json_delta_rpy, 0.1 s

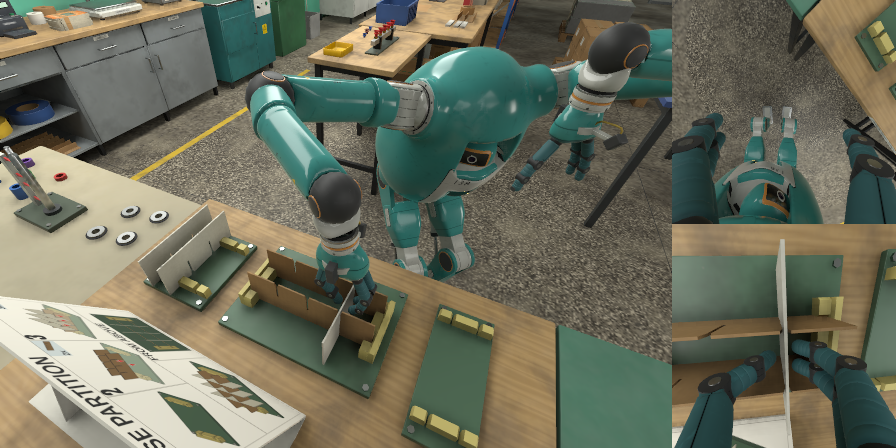R 421 -501 81, 7 8 -99, 69 71 11, 17, tips 0 -17 145, 12 16 147, -12 16 146. L 368 -55 223, 0 0 -100, 0 -100 0, 126, tips 0 75 145, 12 -74 147, -12 -74 147. Base. Camera 744 -642 602, -69 25 -68, 33 94 2

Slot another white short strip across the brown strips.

{"right": {"position": {"x": 0.0, "y": 0.0, "z": 10.9}}}
